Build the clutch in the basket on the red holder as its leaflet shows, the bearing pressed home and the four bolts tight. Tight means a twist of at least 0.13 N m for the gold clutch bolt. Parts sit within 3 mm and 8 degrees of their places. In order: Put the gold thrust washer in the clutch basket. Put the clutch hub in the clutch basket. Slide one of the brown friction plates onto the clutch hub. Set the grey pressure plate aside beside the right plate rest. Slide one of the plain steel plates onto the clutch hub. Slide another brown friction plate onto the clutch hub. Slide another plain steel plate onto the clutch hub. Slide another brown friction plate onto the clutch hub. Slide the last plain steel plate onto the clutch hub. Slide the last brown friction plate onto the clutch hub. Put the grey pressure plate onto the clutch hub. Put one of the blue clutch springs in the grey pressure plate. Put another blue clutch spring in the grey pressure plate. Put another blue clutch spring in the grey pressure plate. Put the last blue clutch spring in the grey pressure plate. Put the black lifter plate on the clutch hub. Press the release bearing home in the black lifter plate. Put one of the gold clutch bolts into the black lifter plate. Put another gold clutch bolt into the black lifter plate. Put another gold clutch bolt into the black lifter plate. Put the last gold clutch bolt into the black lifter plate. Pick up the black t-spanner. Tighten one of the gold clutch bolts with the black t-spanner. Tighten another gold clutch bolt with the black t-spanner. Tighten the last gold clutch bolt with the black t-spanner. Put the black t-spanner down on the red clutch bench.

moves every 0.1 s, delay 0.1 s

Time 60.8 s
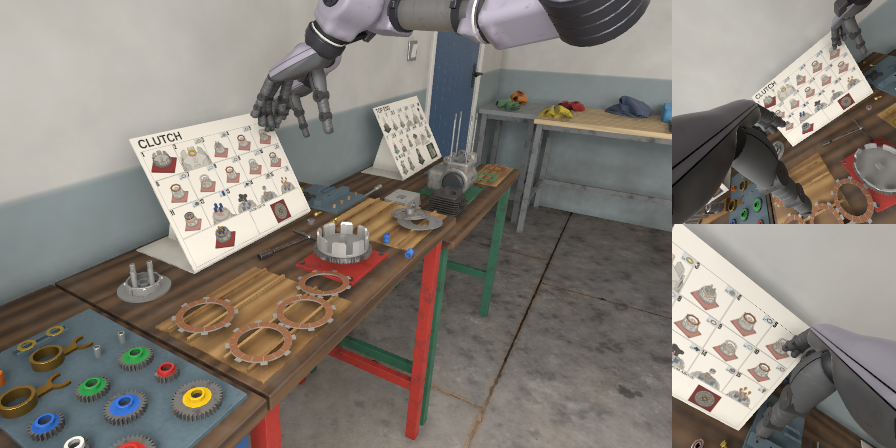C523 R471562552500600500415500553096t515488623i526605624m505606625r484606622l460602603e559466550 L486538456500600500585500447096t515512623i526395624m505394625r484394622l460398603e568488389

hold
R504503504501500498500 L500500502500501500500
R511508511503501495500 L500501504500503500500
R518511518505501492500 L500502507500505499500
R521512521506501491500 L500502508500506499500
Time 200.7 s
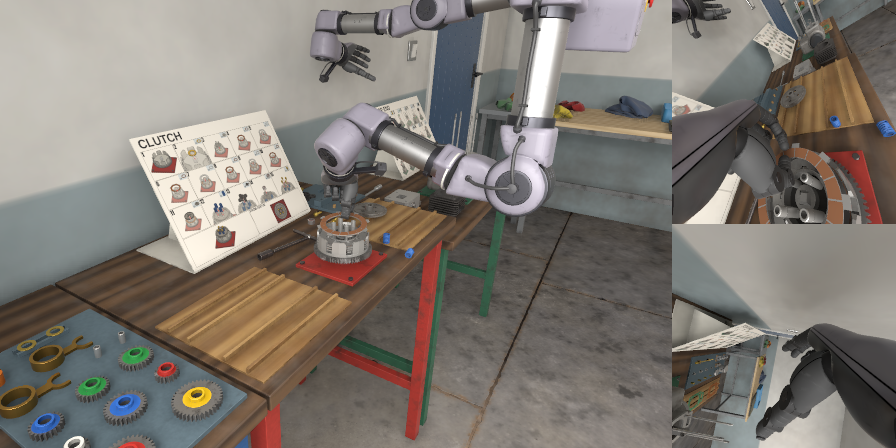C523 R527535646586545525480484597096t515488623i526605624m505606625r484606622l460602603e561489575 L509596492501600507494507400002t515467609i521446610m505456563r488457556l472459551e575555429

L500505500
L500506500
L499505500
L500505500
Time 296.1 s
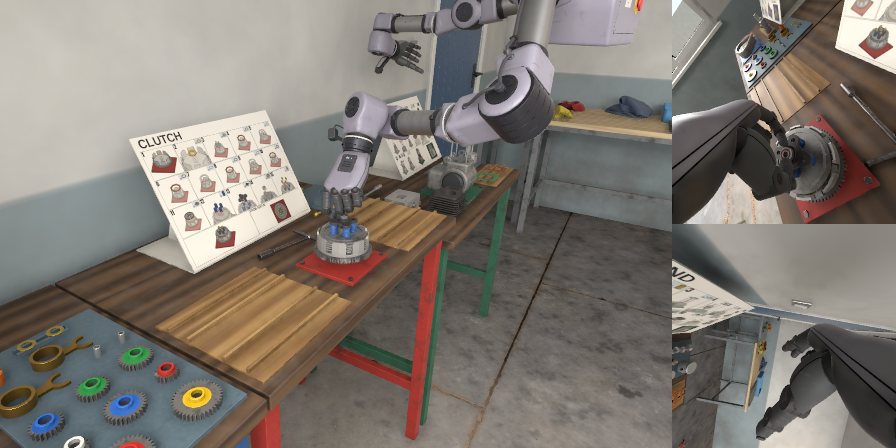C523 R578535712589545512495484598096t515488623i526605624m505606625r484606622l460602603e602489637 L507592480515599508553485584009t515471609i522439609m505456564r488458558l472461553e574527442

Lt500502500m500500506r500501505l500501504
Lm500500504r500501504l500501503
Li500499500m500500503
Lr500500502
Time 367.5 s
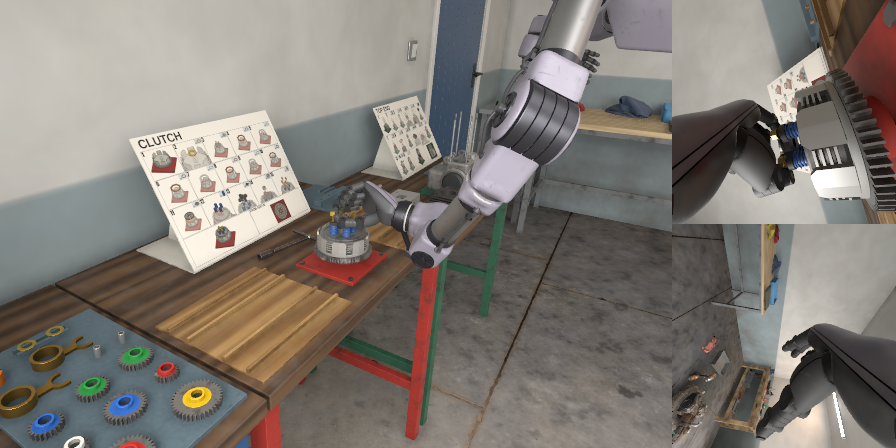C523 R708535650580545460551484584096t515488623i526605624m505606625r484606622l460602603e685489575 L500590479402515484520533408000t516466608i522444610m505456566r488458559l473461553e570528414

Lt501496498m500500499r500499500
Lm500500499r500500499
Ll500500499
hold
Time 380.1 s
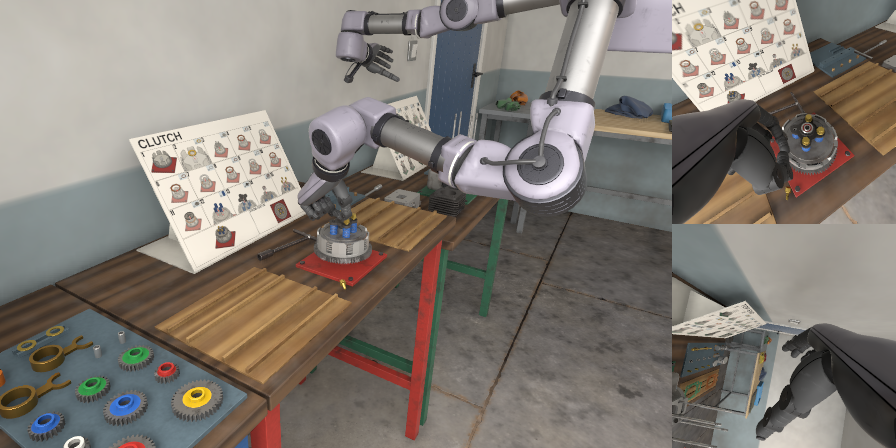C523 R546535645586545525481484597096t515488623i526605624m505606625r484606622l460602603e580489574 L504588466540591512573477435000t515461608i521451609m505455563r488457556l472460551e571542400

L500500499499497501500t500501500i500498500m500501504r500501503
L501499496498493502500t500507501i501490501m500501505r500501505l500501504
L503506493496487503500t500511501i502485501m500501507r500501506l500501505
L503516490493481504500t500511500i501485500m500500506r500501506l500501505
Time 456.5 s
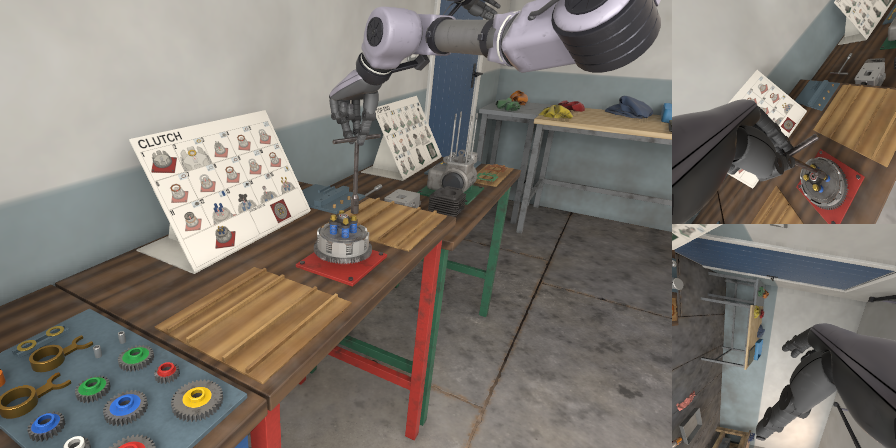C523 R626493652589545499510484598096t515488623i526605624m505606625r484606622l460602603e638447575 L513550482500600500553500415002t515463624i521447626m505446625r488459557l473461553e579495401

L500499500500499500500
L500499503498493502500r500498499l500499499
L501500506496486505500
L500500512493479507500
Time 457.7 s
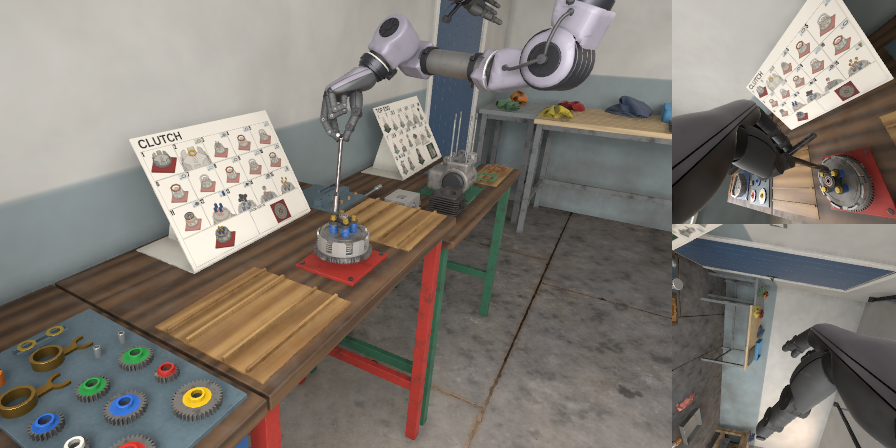C523 R626493653589545499509483598096t515488623i526605624m505606625r484606622l460602603e638447575 L504552496497593464599499489001t515463624i521447626m505446625r488457556l472460551e592510455

L497500502498497501500
L500500500
hold
hold
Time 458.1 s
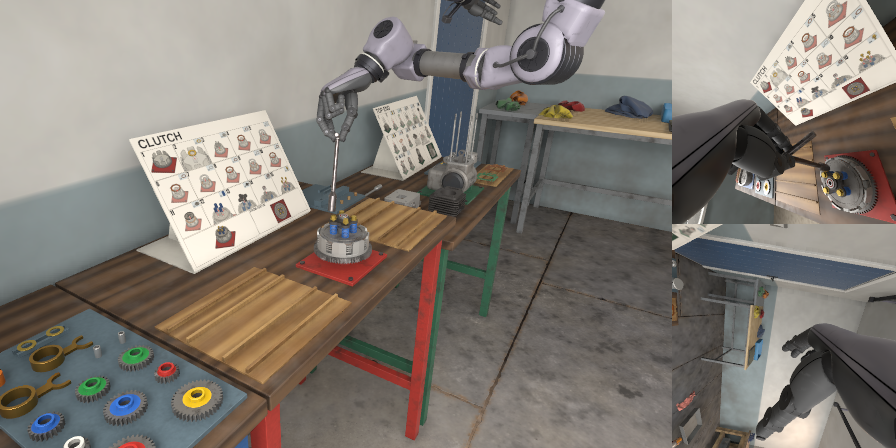C523 R626493652589545499509484598096t515488623i526605624m505606625r484606622l460602603e638447575 L502552496498592461600500494001t515462624i521447626m505446625r488457556l472460551e590508461

L500499500498501499500
L500499501496502498500
L499501502493502497500
L500503502491503497500
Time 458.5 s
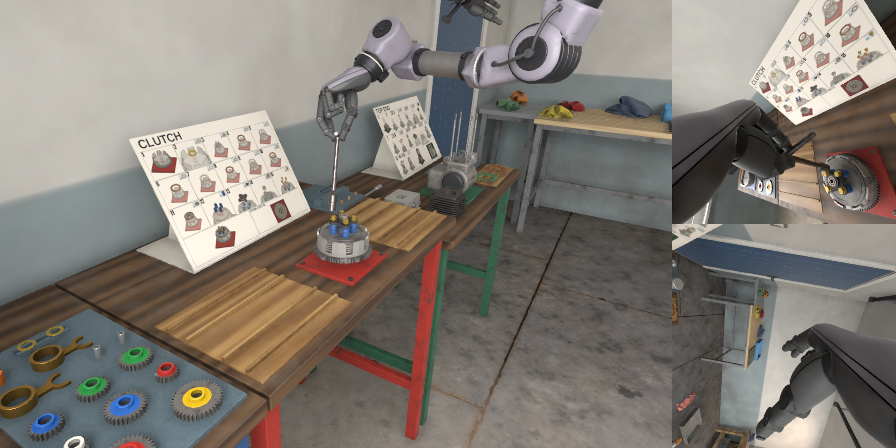C523 R626493652589545499509484598096t515488623i526605624m505606625r484606622l460602603e638447575 L503552496499590457600497492001t515462624i521447626m505446625r488457556l472460551e589508461

L499501502494502498500
L500500500
hold
L500500500
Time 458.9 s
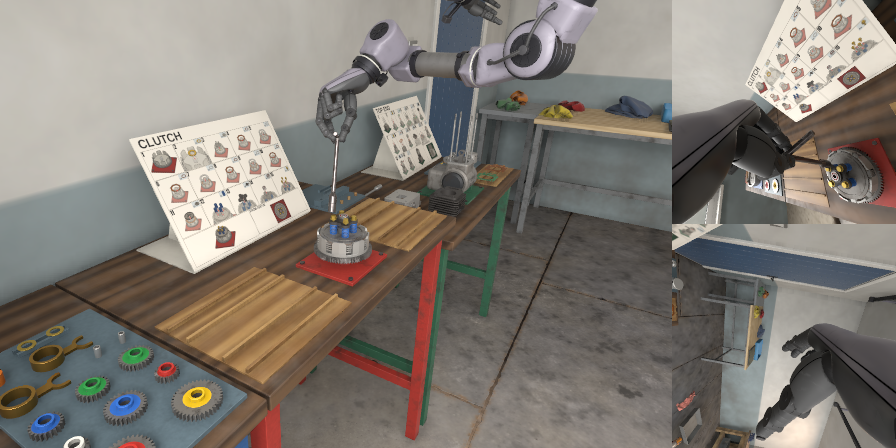C523 R626493652589545499509484598096t515488623i526605624m505606625r484606622l460602603e638447575 L503553497501587451599494491001t515462624i521447626m505446625r488457556l472460551e588507465

hold
L500499500499500499500
L500499500497500499500
L500500501496501498500
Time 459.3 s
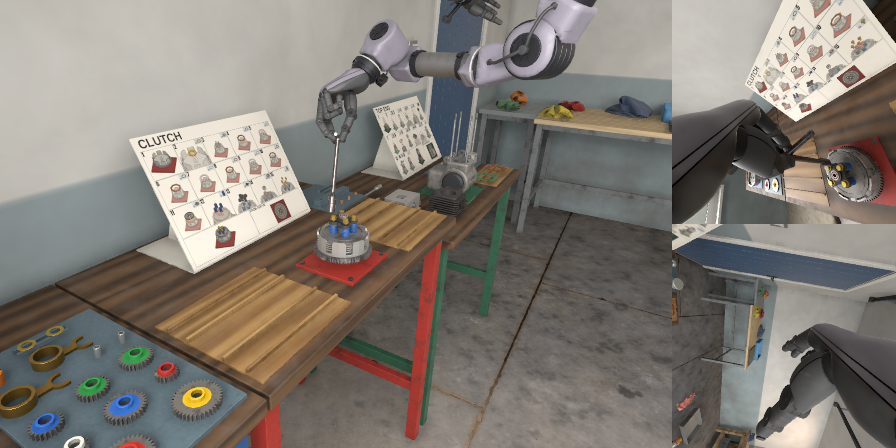C523 R626493652589545499509484598096t515488623i526605624m505606625r484606622l460602603e638447575 L503553496501587450599493491001t515462624i521447626m505446625r488457556l472460551e588507465

L500501501495501498500
hold
hold
hold
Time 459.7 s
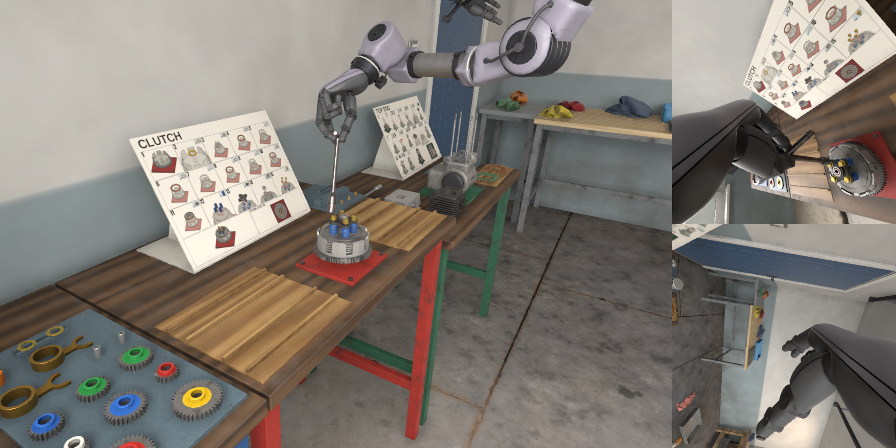C523 R626493653589545499509484598096t515488623i526605624m505606625r484606622l460602603e638447575 L503553496502584446599491490001t515462624i521447626m505446625r488457556l472460551e587506467

L500501500498500498500
L500502500497499497500
L499501501
hold
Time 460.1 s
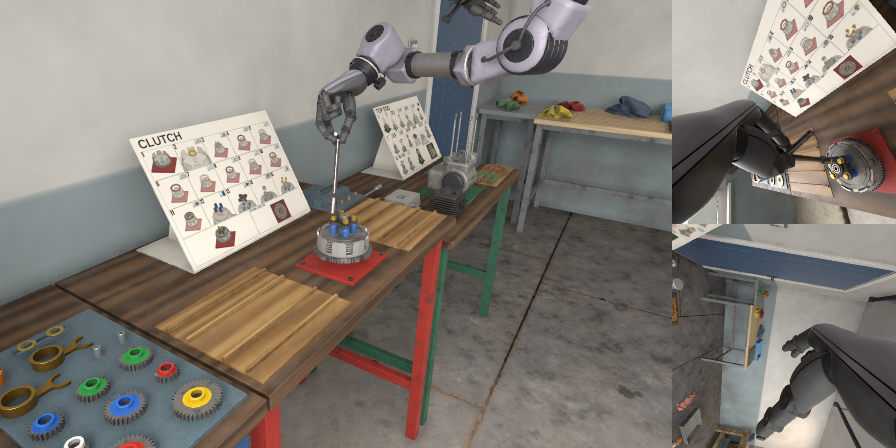C523 R626493653589545499509484598096t515488623i526605624m505606625r484606622l460602603e638447575 L503553496505583444599488491000t515462624i521447626m505446625r488457556l472460551e586505468

L500501500
hold
L500501499
L500500498
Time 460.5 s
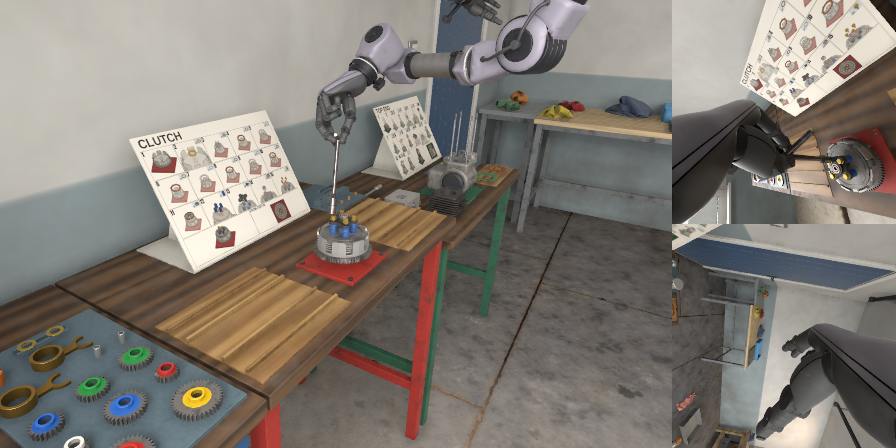C523 R626493652589545499509484598096t515488623i526605624m505606625r484606622l460602603e638447575 L503554496505583444599488491000t515462624i521447626m505446625r488457556l472460551e585505468

L499500497
L499500496
L500499495501500500500
L500499492503500500500
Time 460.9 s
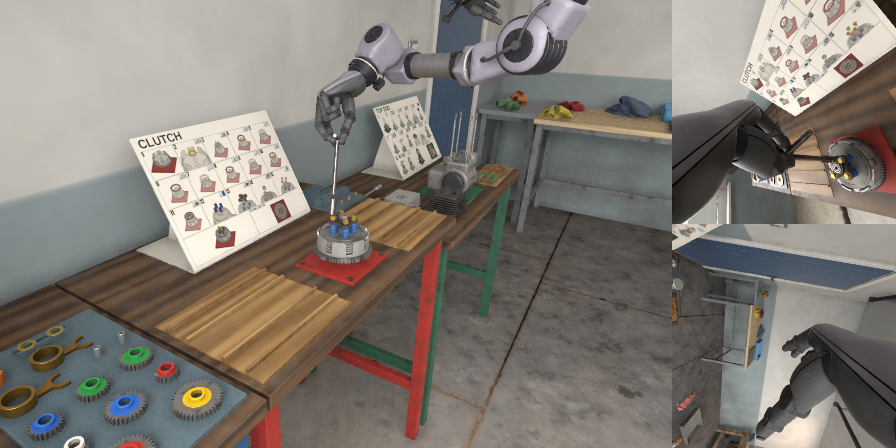C523 R626493653589545499510484598096t515488623i526605624m505606625r484606622l460602603e638447575 L502554495505583444599488491000t515462624i521448626m505446625r488457556l472460551e585505467

L499498488506500499500
L498497485509500499500
L498497484511500499500
L498497483512500499500
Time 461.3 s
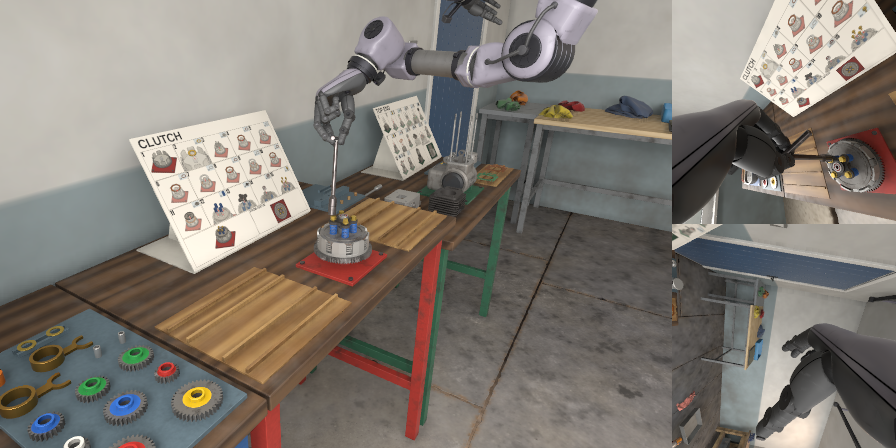C523 R626493652589545499510484598096t515488623i526605624m505606625r484606622l460602603e638447575 L502553490506588453599488490000t515461624i521449625m505446625r488457556l472460551e586507460

L498497482512500499500
L498498481512500499500
L499499483511500499500
L499499486510500499500
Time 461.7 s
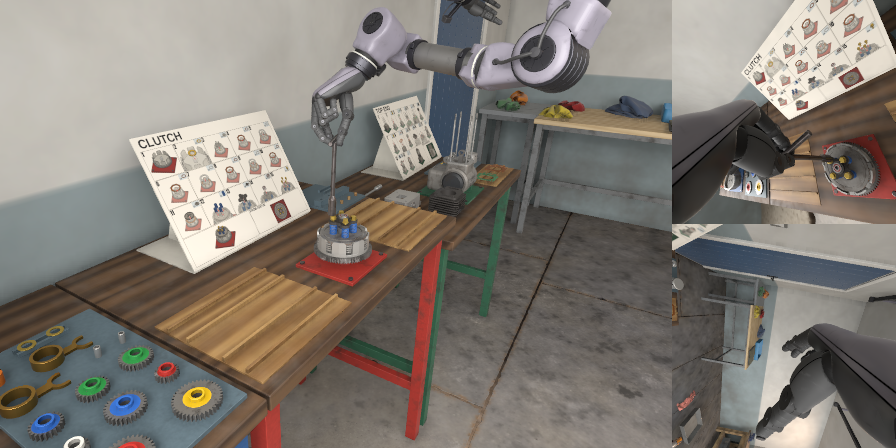C523 R626493652589545499510484598096t515488623i526605624m505606625r484606622l460602603e638447575 L501552484507595470599488488000t515461624i521449625m505446625r488457556l472460551e585509446

L499500491506500499500
L499500495503500499500
hold
hold
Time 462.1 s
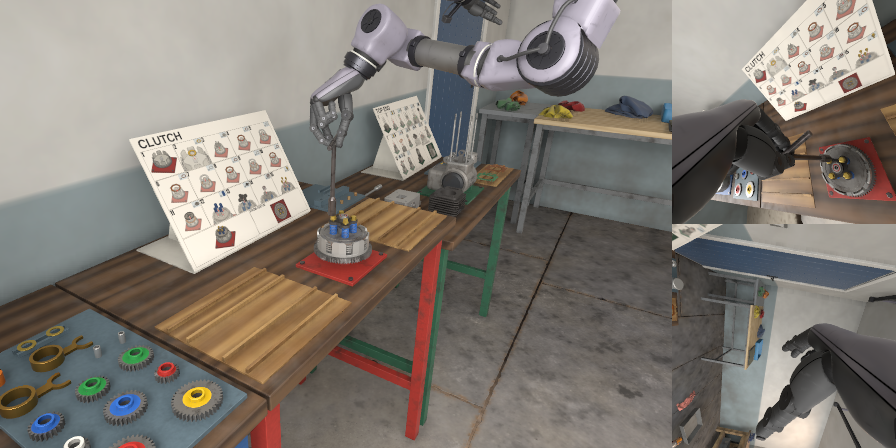C523 R626493653589545499510484598096t515488623i526605624m505606625r484606622l460602603e638447575 L501552481509597478598488487000t515461624i521449625m505446625r488457556l472460551e584508436

hold
L500498497502500500500
L499497494504500500500
L497497485508499499500
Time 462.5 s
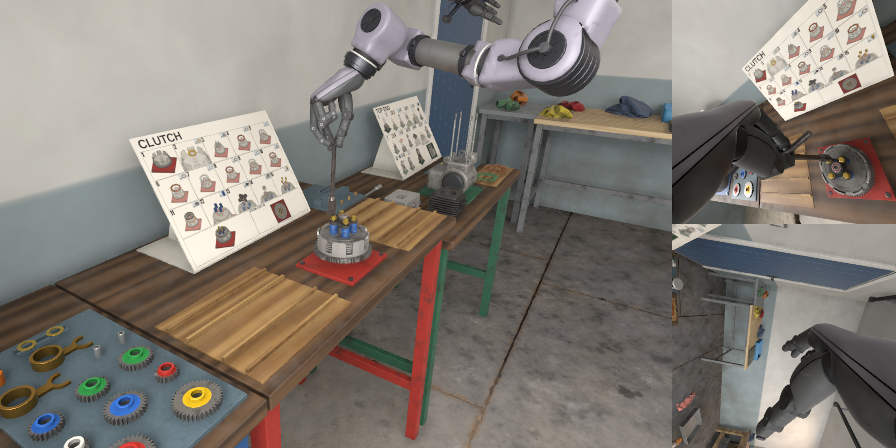C523 R626493653589545499510484598096t515488623i526605624m505606625r484606622l460602603e638447575 L501551480509597480598488486000t515461624i521449625m505446625r488457556l472460551e583508435

L496499478513499498500
L496501473515499497500
L497503474515499497500
L497503477515499497500
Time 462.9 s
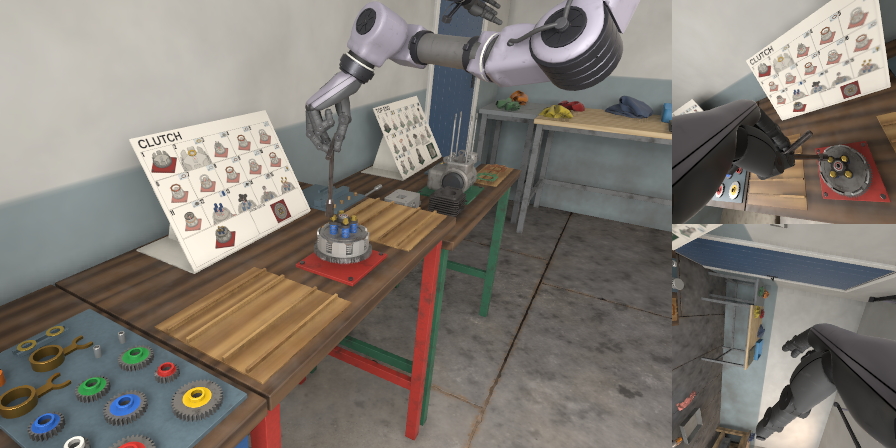C523 R626493652589545499510484598096t515488623i526605624m505606625r484606622l460602603e638447575 L500552471512599498598487486000t515461624i521449625m505446625r488457556l472460551e580503416

L498503481513499497500
L499501489508499498500
L500500496
hold
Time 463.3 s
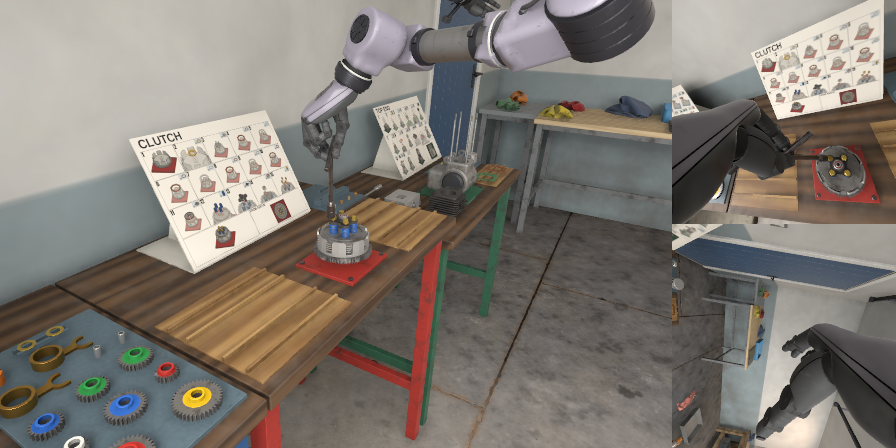C523 R626493652589545499510484598096t515488623i526605624m505606625r484606622l460602603e638447575 L499553465516598512598486485000t515461624i521449625m505446625r488457556l472460551e576492399

hold
hold
hold
L499500500502501499500
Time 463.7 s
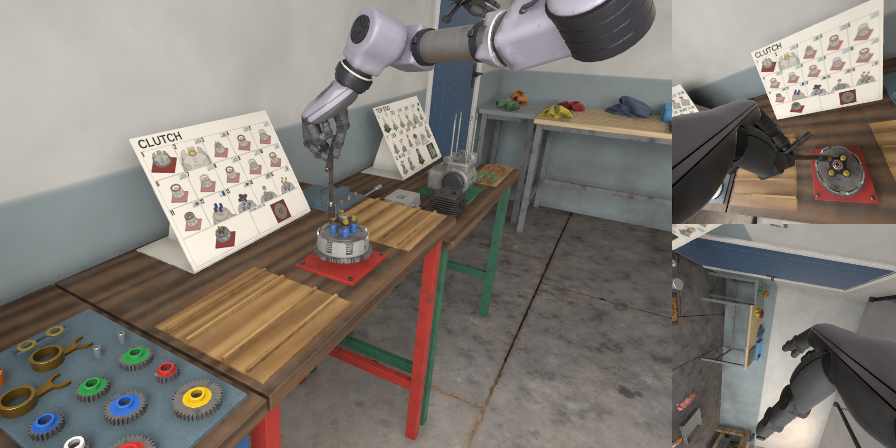C523 R626493652589545499510484598096t515488623i526605624m505606625r484606622l460602603e638447575 L499553465516598513598486485000t515461624i521449625m505446625r488457556l472460551e576492399

L499500499503502498500
hold
hold
L500500500501500500500
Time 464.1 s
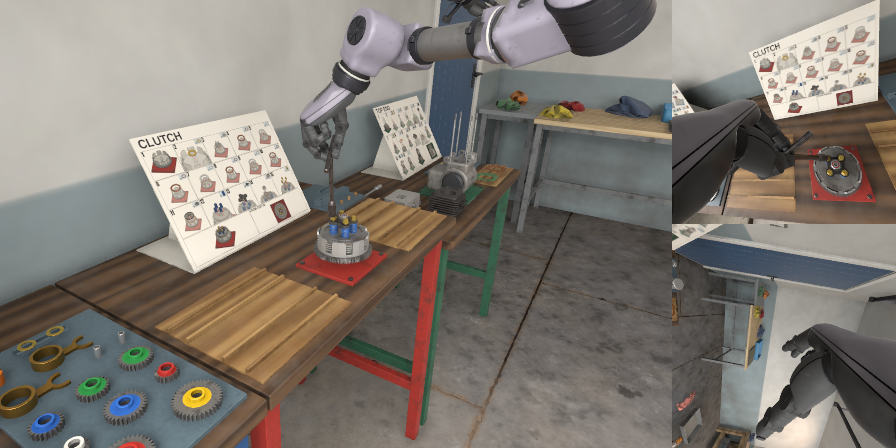C523 R626493652589545499510484598096t515488623i526605624m505606625r484606622l460602603e638447575 L499553465518597515597485483000t515461624i521449625m505446625r488457556l472460551e575490397

L500499500
hold
hold
L500501500500500499500
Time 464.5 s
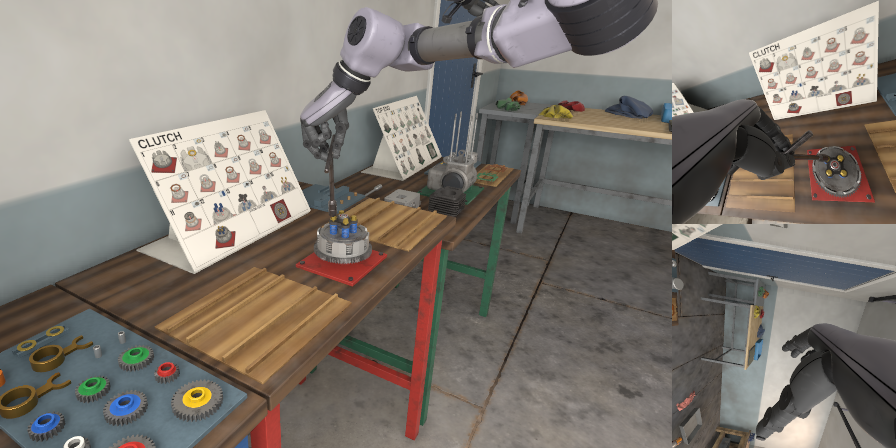C523 R626493652589545499510484598096t515488623i526605624m505606625r484606622l460602603e638447575 L499553465518597515597485483000t515461624i521449625m505446625r488457556l472460551e574490397

L499501500500501499500
L499501501
hold
L501500501
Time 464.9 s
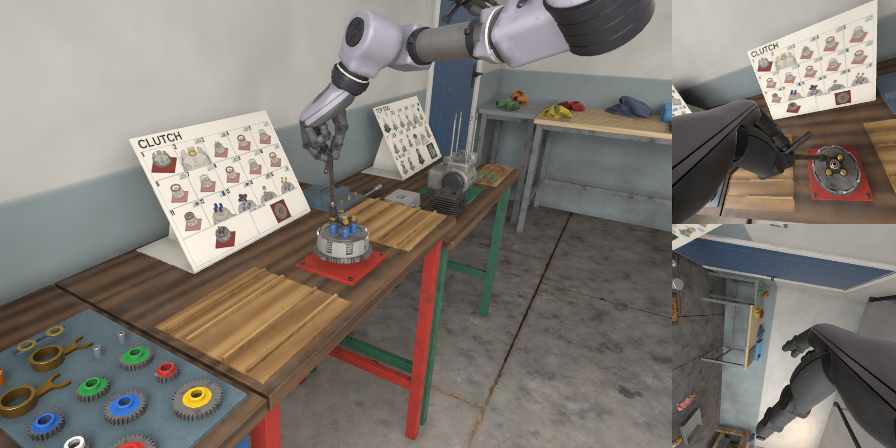C523 R626493652589545499509484598096t515488623i526605624m505606625r484606622l460602603e638447575 L499554465519597515597484482000t515461624i521449625m505446625r488457556l472460551e574490398

L500500502
L500500503
L500500503
L501499505498500500500
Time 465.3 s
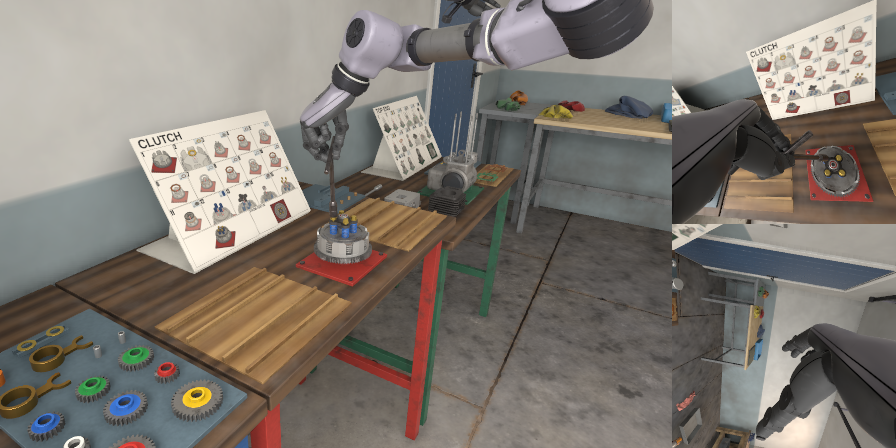C523 R626493653589545499509484598096t515488623i526605624m505606625r484606622l460602603e638447575 L499554466519597515597484482000t515461624i521449625m505446625r488457556l472460551e575491398

L501498507496500500500
L501497511494500501500
L501497514491500501500
L502498517489500501500
